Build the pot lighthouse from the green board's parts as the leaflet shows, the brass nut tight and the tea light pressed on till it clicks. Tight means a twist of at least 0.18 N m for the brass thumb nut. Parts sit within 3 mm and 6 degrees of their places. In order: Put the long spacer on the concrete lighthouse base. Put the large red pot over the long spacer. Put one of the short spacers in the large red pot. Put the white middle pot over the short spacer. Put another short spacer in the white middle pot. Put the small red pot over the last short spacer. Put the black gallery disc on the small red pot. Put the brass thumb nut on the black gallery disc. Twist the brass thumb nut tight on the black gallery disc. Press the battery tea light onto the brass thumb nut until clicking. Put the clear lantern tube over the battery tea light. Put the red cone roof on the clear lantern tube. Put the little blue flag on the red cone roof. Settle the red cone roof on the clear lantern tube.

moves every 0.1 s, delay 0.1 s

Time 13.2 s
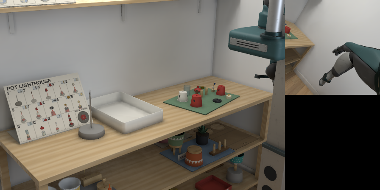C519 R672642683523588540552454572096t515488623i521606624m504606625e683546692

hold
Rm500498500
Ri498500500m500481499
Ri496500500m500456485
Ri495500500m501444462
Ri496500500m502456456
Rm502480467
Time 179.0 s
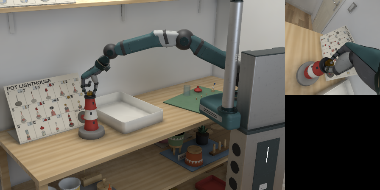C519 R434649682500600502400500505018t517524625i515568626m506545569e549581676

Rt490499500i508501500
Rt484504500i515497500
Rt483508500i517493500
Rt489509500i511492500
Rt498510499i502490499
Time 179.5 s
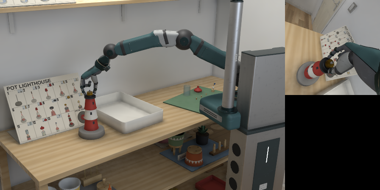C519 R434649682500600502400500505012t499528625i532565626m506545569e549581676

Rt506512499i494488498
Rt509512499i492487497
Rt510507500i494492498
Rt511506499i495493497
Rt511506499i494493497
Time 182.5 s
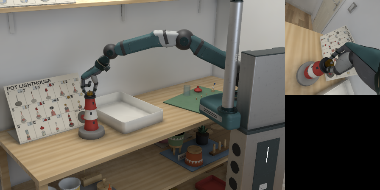C519 R434649682500600502400500505013t512527625i519565625m506545569e549581676

Rt505499500i497501500
Rt503496500i499504500
Rt502495500i499505500
Rt497497500i502504500
Rt489500500i510501500
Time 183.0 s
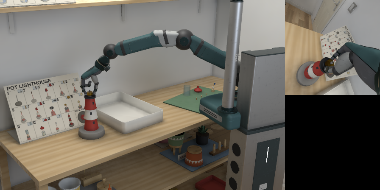C519 R434649682500600502400500505020t517522625i515570626m506545569e549581676

Rt483505500i516496500
Rt482508499i516492499
Rt490509499i509491499
Rt500510499i500490498
Rt508512499i494488498
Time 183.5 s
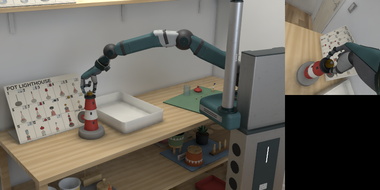C519 R434649682500600502400500505007t498531624i532561625m506545569e549581676

Rt509512499i493488497
Rt510507500i494492498
Rt510506500i494493498
Rt512506499i494494497
Rt512507498i493493497
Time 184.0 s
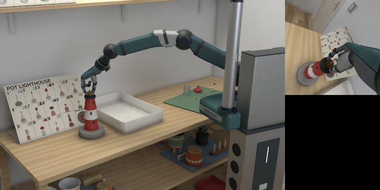C519 R434649682500600502400500505007t502531625i528561626m506545569e549581676

Rt513508497i492493496
Rt513509497i492492497
Rt513510497i493491497
Rt511512497i495490497
hold
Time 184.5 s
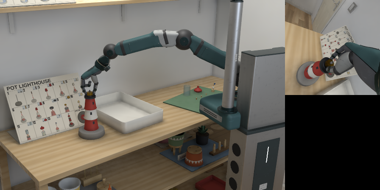C519 R434649682500600502400500505013t514527625i517565625m506545569e549581677

Rt504498500i498503500
Rt502495499i499506500
Rt500495500i501505500
Rt492497500i507503500
Rt485502500i514498500
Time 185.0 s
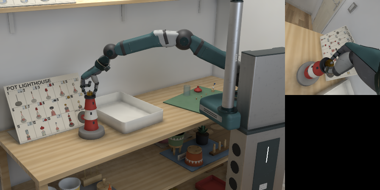C519 R434649682500600502400500505021t516522624i516570625m506545569e549581676

Rt482507500i517493500
Rt487509500i512491500
Rt496510500i503490499
Rt505512499i495488498
Rt510513499i493488497
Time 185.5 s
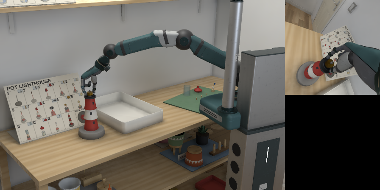C519 R434649682500600502400500505007t499531625i532561625m506545569e549581676

Rt510508500i494492498
Rt510506499
Rt511506499i494493497
Rt511507498i493493497
Rt512508497i492493496
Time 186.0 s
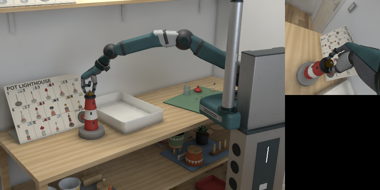C519 R434649682500600502400500505008t504530625i527561626m506545569e549581677

Rt513509497i492492496
Rt513510497i493491497
Rt512511497i495490497
hold
Rt504499500i497502500
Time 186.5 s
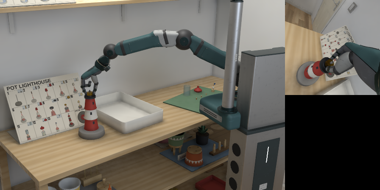C519 R434649682500600502400500505013t515527625i516565626m506545569e549581677

Rt502496500i498505500
Rt502495500i499505500
Rt496497500i504503500
Rt488500500i512500500
Rt482505500i516495500
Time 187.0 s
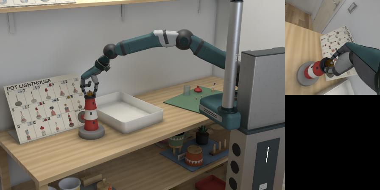C519 R434649682500600502400500505020t513522625i519570626m506545569e549581676

Rt483508500i515492500
Rt492510499i507491499
Rt502512499i498489498
Rt509513498i493488497
Rt511508500
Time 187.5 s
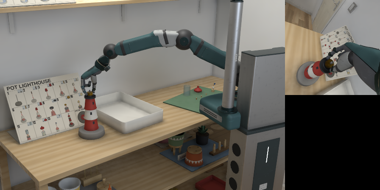C519 R434649682501600502400500505003t500534624i530559625m506545569e549581676

Ri495492498
Rt511506499i495493497
Rt511506498i493493497
Rt512507498i492493497
R501500500t513508498i492493497
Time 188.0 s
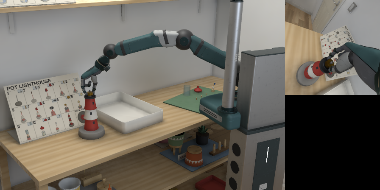C519 R434649682500600502400500505009t505529624i526562626m506545569e549581677

Rt513509497i493492497
Rt512511497i494490497
Rt510511497
Rt505499500i496501500
R500500500t504497500i498503500
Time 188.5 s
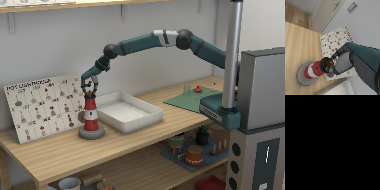C519 R434649682500600502400500505014t515527625i516566626m506545569e550581677

Rt503495500i498505500
Rt499496499i501504499
Rt491498499i508501499
Rt484503500i515497500
Rt482508500i517493500
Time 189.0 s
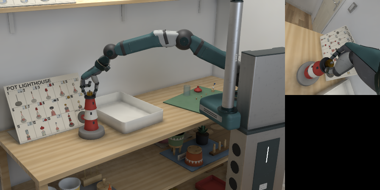C519 R434649682500600502400500505020t509522624i522570625m506545569e549581676

Rt488509500i511492500
Rt498511500i502490499
Rt507512499i495488498
Rt509512499i492488497
Rt510507500i494492498
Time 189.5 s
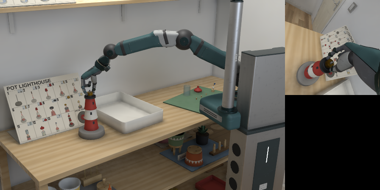C519 R434649682501600502400500505003t500533624i531559625m506545569e549581677

Rt510506499i494493497
Rt512506499i494493497
Rt512507498i493493497
Rt512508498i492493497
Rt512509497i492492497
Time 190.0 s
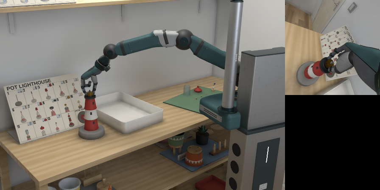C519 R434649682500600502400500505010t506529625i524563626m506545569e549581677

Rt512510497i493491497
Rt511511496i495489496
Rt509512497i497489497
Rt504498500i497502500
Rt503495500i499505500
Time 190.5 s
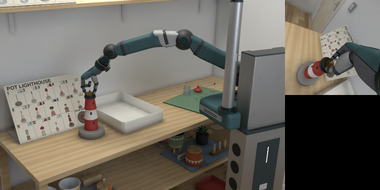C519 R434649682500600502400500505014t516526625i515566626m506545569e549581677

Rt501495500i500505500
Rt494497500i505503500
Rt486502500i513499500
Rt482507500i517494500
Rt486509499i514492499
